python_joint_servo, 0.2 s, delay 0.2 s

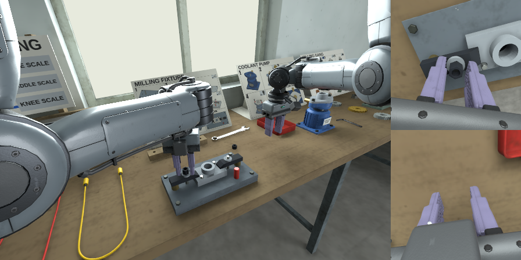R joints -23 -5 27 108 -53 -82 26, 251 -330 65, 1 0 -100, 1 -100 0, 40. L joints -13 14 -60 107 71 -86 145, 191 66 80, 0 -1 -100, -43 -90 1, 28. Torso joints 639. Base. Camera -206 190 414, 82 -34 -46, -42 -91 -7
right.servo_j([-0.400, -0.081, 0.474, 1.880, -0.931, -1.425, 0.452])
right.gripper.move(0.040)
left.servo_j([-0.226, 0.247, -1.049, 1.875, 1.231, -1.496, 2.530])
left.gripper.move(0.028)
torso.move(0.639)
base.move(0.000, 0.000, 0.000)

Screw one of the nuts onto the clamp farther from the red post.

left.servo_j([-0.226, 0.243, -1.050, 1.872, 1.249, -1.495, 2.552])
left.gripper.move(0.014)
